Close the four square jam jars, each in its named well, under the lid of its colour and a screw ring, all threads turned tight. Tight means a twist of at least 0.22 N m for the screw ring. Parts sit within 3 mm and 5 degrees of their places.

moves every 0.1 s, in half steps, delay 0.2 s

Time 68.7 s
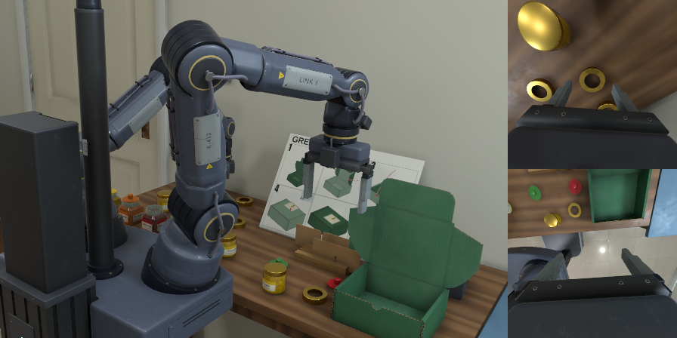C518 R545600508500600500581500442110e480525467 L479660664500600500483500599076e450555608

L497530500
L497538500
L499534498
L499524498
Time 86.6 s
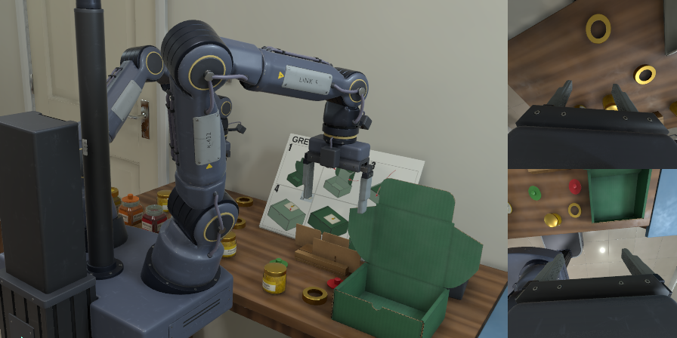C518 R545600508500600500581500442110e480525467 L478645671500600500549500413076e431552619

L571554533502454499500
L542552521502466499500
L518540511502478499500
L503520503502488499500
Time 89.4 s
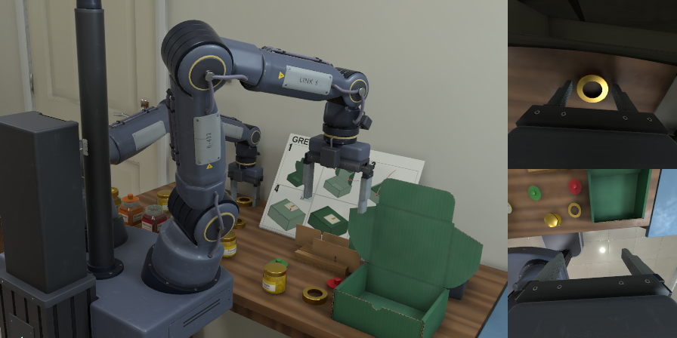C518 R545600508500600500581500442110e480525467 L499669680500600500583500444076e450585625

hold
hold
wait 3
L497482497
L492466494499496498500
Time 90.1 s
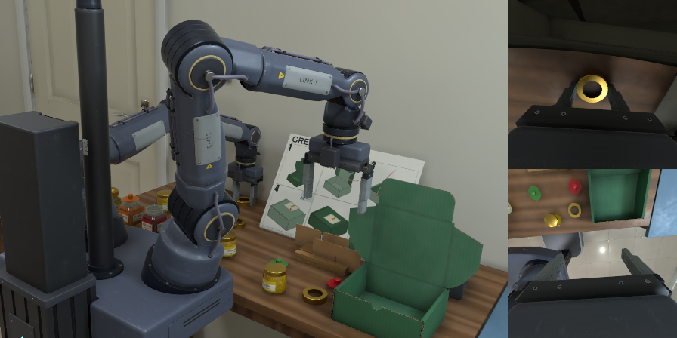C518 R545600508500600500581500442110e480525467 L499669680500600500583500444057e450585625

L472452480500476500500
L446450462500456500500
L427448447500444500500
L418456442500440500500
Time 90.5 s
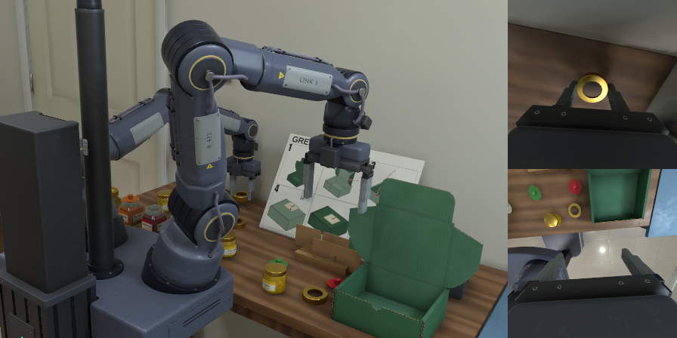C518 R545600508500600500581500442110e480525467 L495662678500600500589500454057e448577624

L414462437498438501500
L414466437497440500500e465416451
L414468437498440501500e465424448
L414470437498438501500
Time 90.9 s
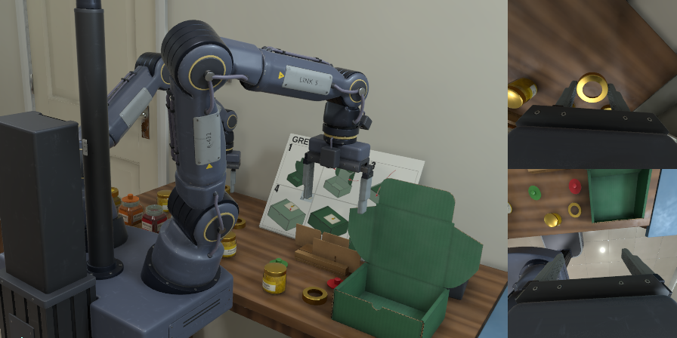C518 R545600508500600500581500442110e480525467 L478654665501600500600499496057e439553616

L414470437498440501500
L414470437498440501500
L412468436498438501500
L412470436498438501500
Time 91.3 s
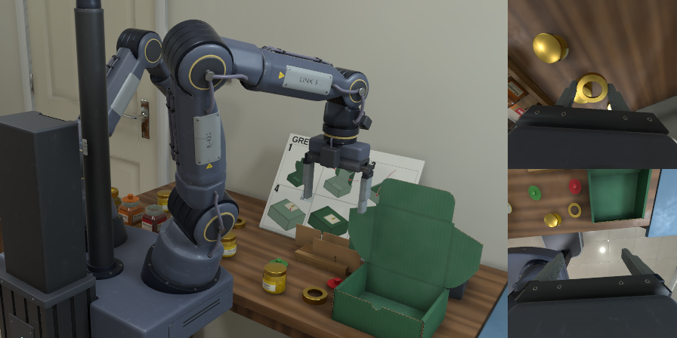C518 R545600508500600500581500442110e480525467 L460647652501600500592499540057e430538604

L414470437498440501500
L414470437498438501500
L414470440501440502500
L412472438501440502500
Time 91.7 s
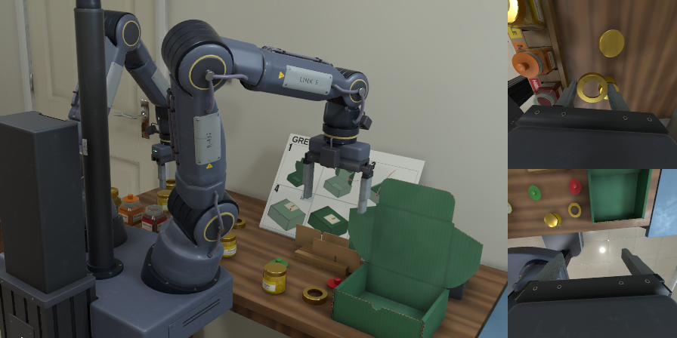C518 R545600508500600500581500442110e480525467 L442641639501600500565500576057e419527592

L415480439498442501500
L418488442498444501500
L438500456500456503500
L464510473500472503500
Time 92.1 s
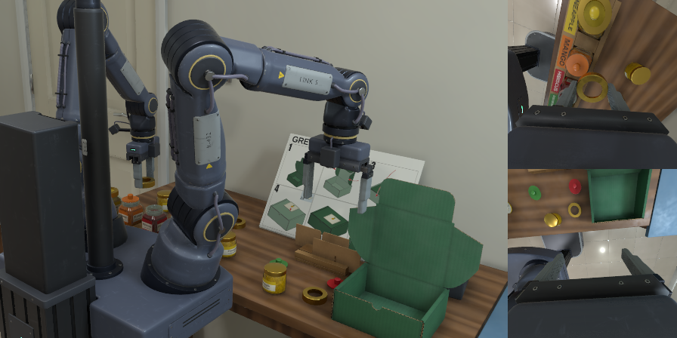C518 R545600508500600500581500442110e480525467 L425636626501600500526500597057e403520580

L482508489500486503500
L493504498500494500500
hold
hold
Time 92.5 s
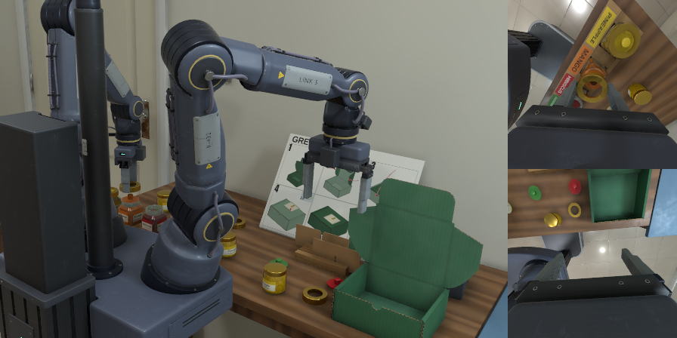C518 R545600508500600500581500442110e480525467 L418638620500600500507500600057e395519576

hold
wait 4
L498508501
L500516503
L498522501
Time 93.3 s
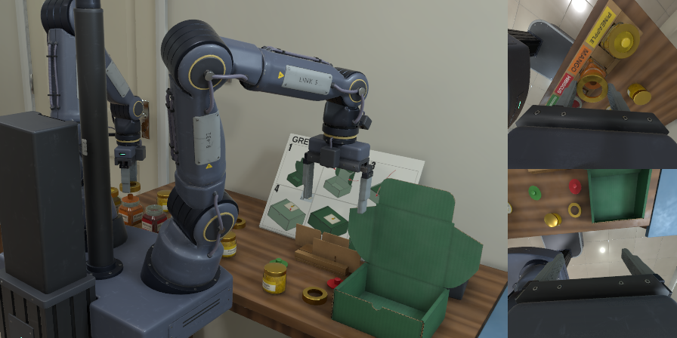C518 R545600508500600500581500442110e480525467 L418638621500600500507500600057e395519576

L500524500
L500524500
L499524498
L499522498
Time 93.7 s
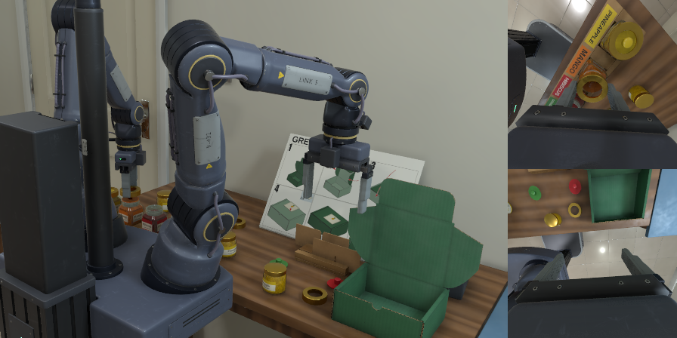C518 R545600508500600500581500442110e480525467 L418642621500600500507500600057e401520579

L499518498
L499510498
hold
hold
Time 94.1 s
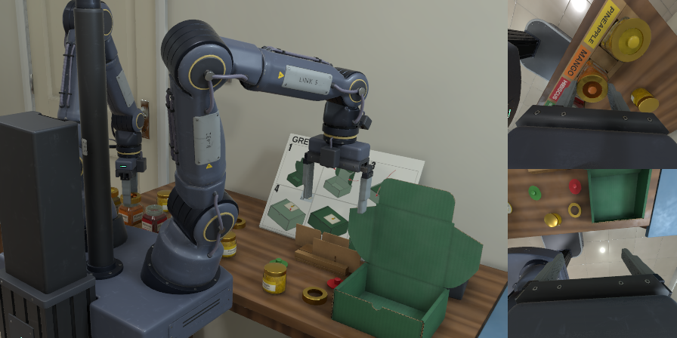C518 R545600508500600500581500442110e480525467 L418647621500600500507500600057e405521583

L500502500500546500500
L500502500500592500500
L499502498500612500500
L499502498500614500500
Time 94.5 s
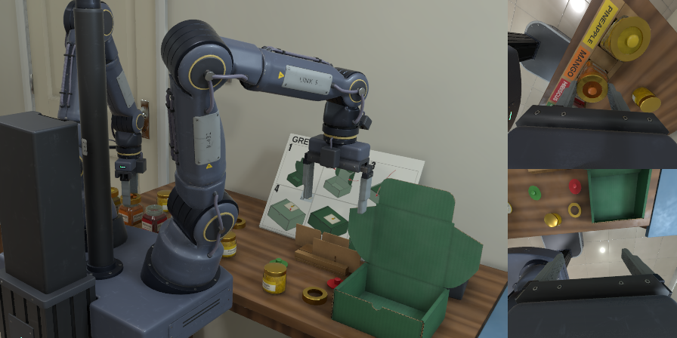C518 R545600508500600500581500442110e480525467 L418647621500600500519500598057e405521584

L499502498500616500500
L499502498499614498500
L499502498499614498500
L499502498500614500500
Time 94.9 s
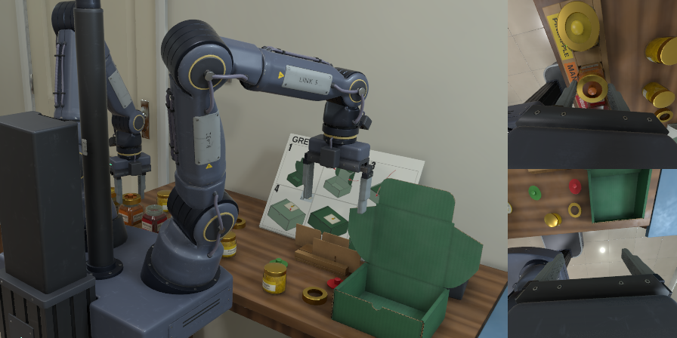C518 R545600508500600500581500442110e480525467 L418647621500600500585500553057e397522586

L499502498500614500500
L499502498500616500500
L497502500500612500500
L497502500500616500500
